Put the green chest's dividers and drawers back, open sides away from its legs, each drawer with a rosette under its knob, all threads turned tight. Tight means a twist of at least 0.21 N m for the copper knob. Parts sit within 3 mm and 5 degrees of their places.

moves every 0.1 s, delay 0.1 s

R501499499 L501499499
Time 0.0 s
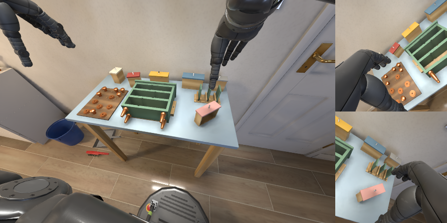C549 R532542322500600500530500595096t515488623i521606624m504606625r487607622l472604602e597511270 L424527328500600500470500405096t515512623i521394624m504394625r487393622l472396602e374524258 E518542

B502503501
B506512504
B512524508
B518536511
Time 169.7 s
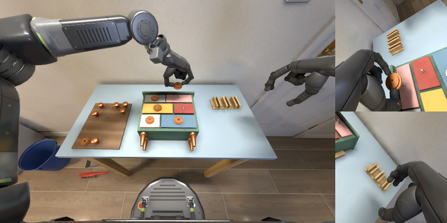C553 R588560315500600500466500594054t515512625i524581625m506582625r490540566l478539559e640546237 L513574340500600499403500476017t517476607i518433608m506455563r490457556l478458551e419525302 E500546

L500508500
hold
L499499499501500499500
hold
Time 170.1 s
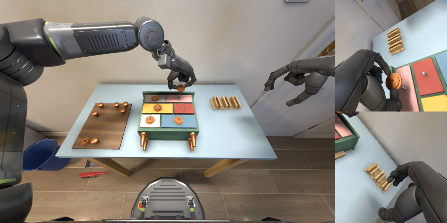C553 R588560315500600500466500594054t515512625i524581625m506582625r490540566l478539559e640546237 L515578340500600500403500474017t517476607i518433608m506455563r490457556l478458551e421526303 E500546

hold
hold
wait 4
L498507500498500501500
L498516502496500502500
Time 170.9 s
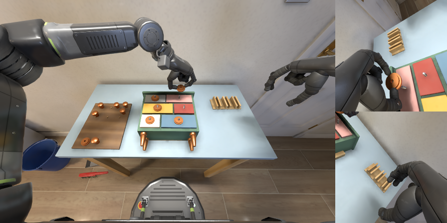C553 R588560315500600500466500594054t515512625i524581625m506582625r490540566l478539559e640546237 L515577340500600500403501474017t517476607i518433608m506455563r490457556l478458551e420526302 E500546

L498521503494500502500
L498520502495500501500
L498516501497500501500e503508503
L499512499e503504502
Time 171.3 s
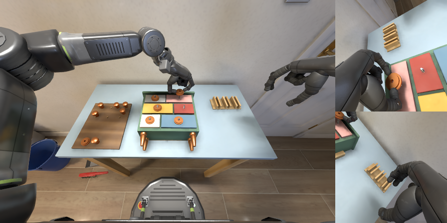C553 R588560315500600500466500594054t515512625i524581625m506582625r490540566l478539559e640546237 L514585341498600493404496474017t517476607i518433608m506455563r490457556l478458551e422531304 E500546

L499508499e501503501
L499506499e501503501
L499503499e502501501
hold
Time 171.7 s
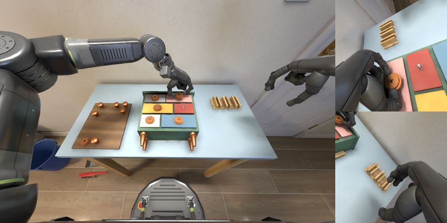C553 R588560315500600500466500594054t515512625i524581625m506582625r490540566l478539559e640546237 L514589341497600492404496474017t517476607i518433608m506455563r490457556l478458551e422533305 E500546

hold
hold
L499503499
L499507499t501486494i502513495
L499508499
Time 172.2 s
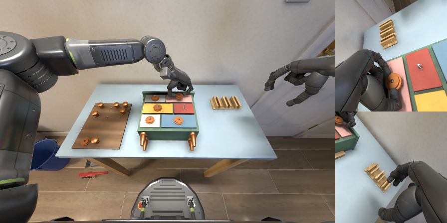C553 R588560315500600500466500594054t515512625i524581625m506582625r490540566l478539559e640546237 L514590341498600493404496474017t517476607i518433608m506455563r490457556l478458551e423533305 E500546

L499505500
L499502499
Li501514493
hold
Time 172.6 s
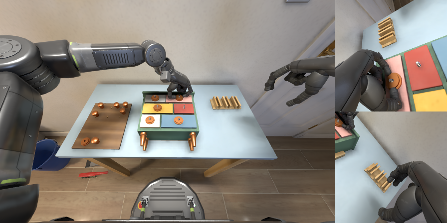C553 R588560315500600500466500594054t515512625i524581625m506582625r490540566l478539559e640546237 L514593341498600493404496474017t518475607i519432609m506455563r490457556l478458551e423534306 E500546

hold
Lt500493497i501508497
Lt500500499i501500500
Lt500501500i501499500
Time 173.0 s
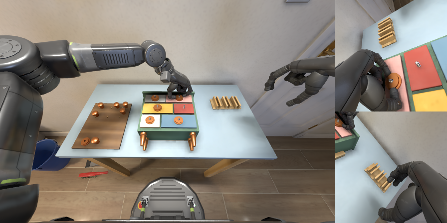C553 R588560315500600500466500594054t515512625i524581625m506582625r490540566l478539559e640546237 L514593341498600493404496474017t518476607i517432609m506455563r490457556l478458551e423534306 E500546

Lt500502500i501498500
Lt500503500i500497500
L499497499t500503500i500497500
L499491499t498507501i498490500m500501504r500502504l500500502
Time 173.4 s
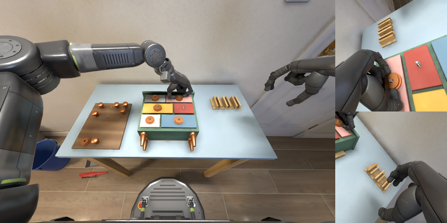C553 R588560315500600500466500594054t515512625i524581625m506582625r490540566l478539559e640546237 L514593341498600492404496474020t518478607i518430608m506455563r490457556l478458551e423534305 E500546

L499483499t497512508i497486506m500501506r500501504l500501503
L496474498t498509507i498489507m500500506r500502507l501502506
L492469496500499500500i499494506m500500506e494484494
L484470491500498500500t499502502m500500505r500501505l500500503e486481490
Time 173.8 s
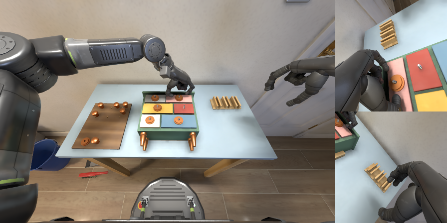C553 R588560315500600500466500594054t515512625i524581625m506582625r490540566l478539559e640546237 L514587341498600493404496474037t515488613i515417614m506456568r490459560l478460554e422532305 E500546

L475475487500497499500i500500501m500501504r500500502l500500502e476483485
L464481482501496499500t500501501r500500502l500500502e464487480
L456488478501495500500
L453492477501494500500m500500501
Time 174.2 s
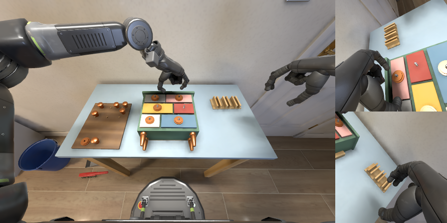C553 R588560314500600500466500594054t515512625i524581625m506582625r490540566l478539559e640546237 L505577336499600493405497470039t514490615i515415616m506457573r490460565l479460558e412525299 E500546

L455497477501494500500l500501501
L464503481501495500500
L475509487
L486514493e488504491
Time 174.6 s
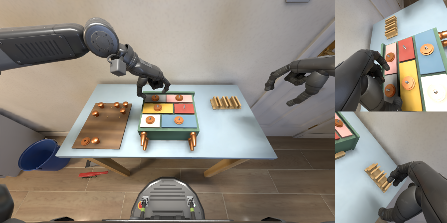C553 R588560315500600500466500594054t515512625i524581625m506582625r490540566l478539559e640546238 L488576327499600495407498462040t515491615i515415616m506457574r490460566l479461560e395526287 E500546

L493516497499499500500
L498511499
L499504499500500500500
hold
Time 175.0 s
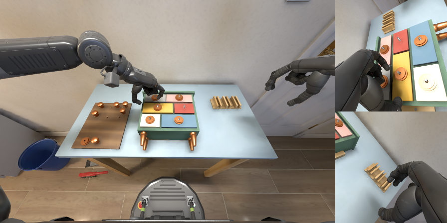C553 R588560314500600500466500594054t515512625i524581625m506582625r490540566l478539559e640546237 L484581325500600495408497461040t515491615i515415616m506457574r490460566l478461560e392527285 E500546

hold
hold
Lt500501501i500499501m500500501
Lt501505504i501494505m499499511
Lt503512507i504486508m498491531
